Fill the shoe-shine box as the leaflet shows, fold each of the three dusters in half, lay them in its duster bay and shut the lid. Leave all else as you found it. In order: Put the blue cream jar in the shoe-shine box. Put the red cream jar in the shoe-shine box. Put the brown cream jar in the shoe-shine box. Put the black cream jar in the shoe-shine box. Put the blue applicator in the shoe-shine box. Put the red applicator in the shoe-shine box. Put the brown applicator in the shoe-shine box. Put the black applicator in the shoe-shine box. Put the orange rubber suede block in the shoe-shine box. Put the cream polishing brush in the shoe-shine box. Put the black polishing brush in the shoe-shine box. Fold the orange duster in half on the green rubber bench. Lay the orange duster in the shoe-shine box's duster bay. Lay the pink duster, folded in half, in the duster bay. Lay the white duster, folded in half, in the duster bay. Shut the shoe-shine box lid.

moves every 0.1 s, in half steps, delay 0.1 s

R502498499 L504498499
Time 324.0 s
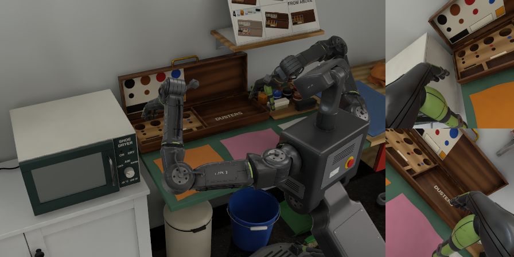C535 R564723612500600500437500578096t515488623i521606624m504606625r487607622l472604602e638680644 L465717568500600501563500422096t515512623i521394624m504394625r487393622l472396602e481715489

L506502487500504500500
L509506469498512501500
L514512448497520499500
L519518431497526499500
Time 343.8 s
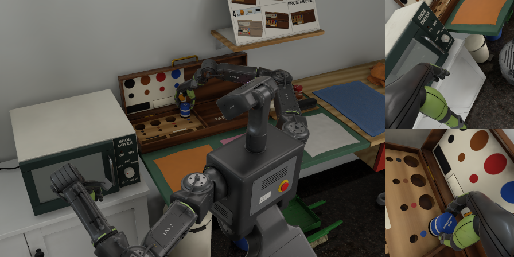C535 R485746646500600500410500545037t516520624i524572625m506571625r490543556l478542551e582708626 L415736478499600492488492401096t515512623i521394624m504394625r487393622l472396602e456718410

R503510501
R503510501
R503510501
R503508501
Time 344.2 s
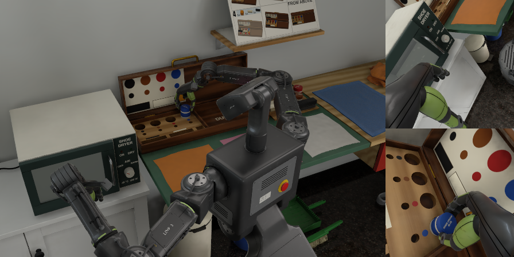C535 R485748646500600500410500545037t516520624i524572625m506571625r490543556l478542551e583709626 L415736478499600492488492401096t515512623i521394624m504394625r487393622l472396602e456718410

R503508501e500498500
R502508499e502496499
R502508499
R502510499
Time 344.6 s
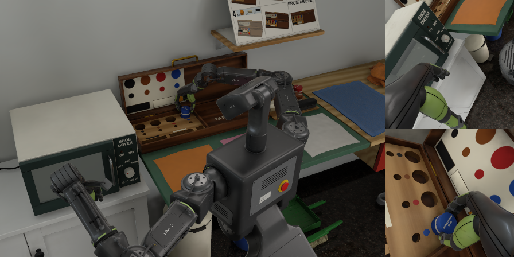C535 R485751646500600500410500545037t516520624i524572625m506571625r490543556l478542551e583709626 L415736478499600492488492401096t515512623i521394624m504394625r487393622l472396602e456718410

R503510501
R503508501
R503506501
R503498501
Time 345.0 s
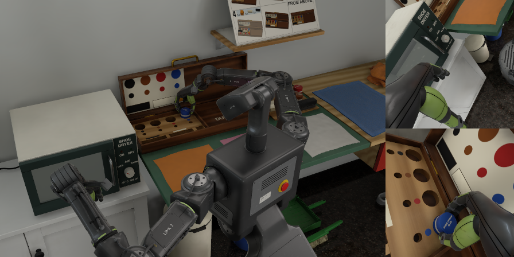C535 R485752646499600500410499545037t516520624i524572625m507571625r490543556l478542551e583710626 L415736478499600492488492401096t515512623i521394624m504394625r487393622l472396602e456718410

hold
hold
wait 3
Rt502521495i499490498m499490497
Rt501509498i499496499m500496499
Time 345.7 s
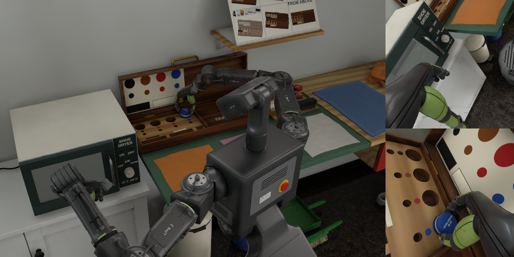C535 R486752646500600500410500545037t516520624i524572625m506571625r490543556l478542551e583710626 L415736478499600492488492401096t515512623i521394624m504394625r487393622l472396602e456718410

Rt500499500i500501500m500501500
Rt500497500i500503500m500503500
Rt500496500i500505500m500505500
Rt500492500i500509500m500512500r500500503l500498502
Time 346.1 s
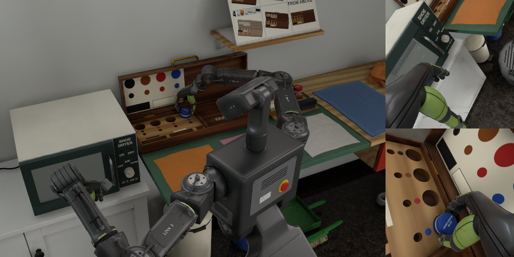C535 R486752646500600500410500545041t516517624i524575625m506572625r490543556l478542551e583710626 L415736478499600492488492401096t515512623i521394624m504394625r487393622l472396602e456718410

Rt500494500i500506500m500514500r500499504l501498503
Rm500515500r500498507l501498506
Rm500514501
Rm500510501r500500504
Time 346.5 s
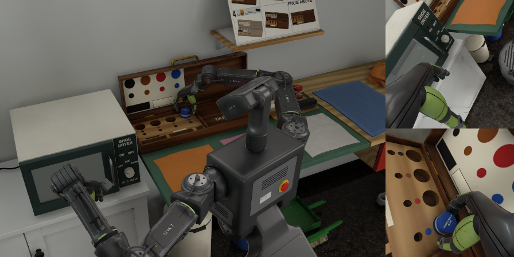C535 R486752646499600500410499545055t515511624i524581625m506580624r490541562l479539556e583710626 L415736478499600492488492401096t515512623i521394624m504394625r487393622l472396602e456718410

Rm500509502r500500502l500500502
Rt499501500r500500502l500500502
Rm500506502
Rr500500502
Rm499505501
Rt500499500i500501500
R501498504
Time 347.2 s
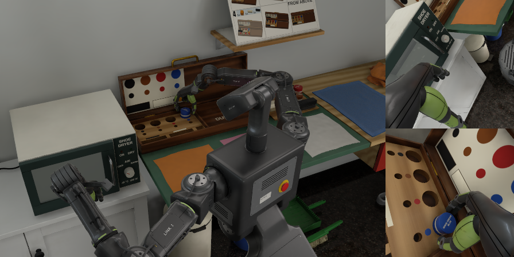C535 R486751646499600501410499544056t515512624i524582625m506584625r490541566l479539559e583710626 L415736477499600492488492401096t515512623i521394624m504394625r487393622l472396602e456718410

R501488504m500505501
R503474503499502503500
R507462502501506504500
R515466494505512507500m500498500
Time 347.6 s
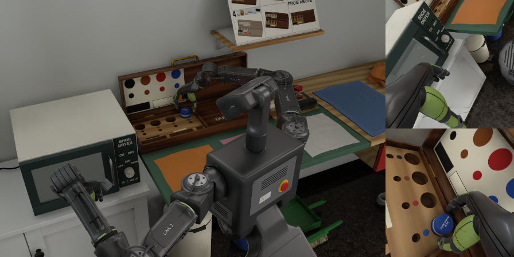C535 R486748646498600500411498545059t515511624i524582625m506588626r490541566l479539559e583709626 L415736478499600492488492401096t515512623i521394624m504394625r487393622l472396602e456718410

R524474491506518511500m500495499
R530482489508524514500
R532484490510526515500
R543488494509528512500m500499500
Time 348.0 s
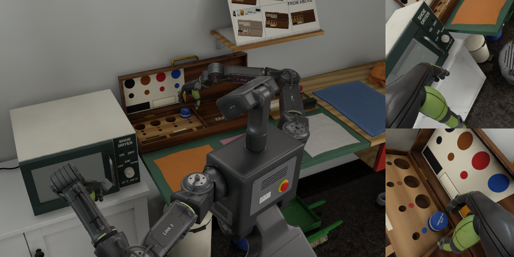C535 R490743644490599507419488558057t515511624i524582625m506584625r490541566l479539559e590707625 L415736478499600492488492401096t515512623i521394624m504394625r487393622l472396602e456718410

R554490501505528509500
R567494513503526503500
R579498523502526499500
R587500527500526500500
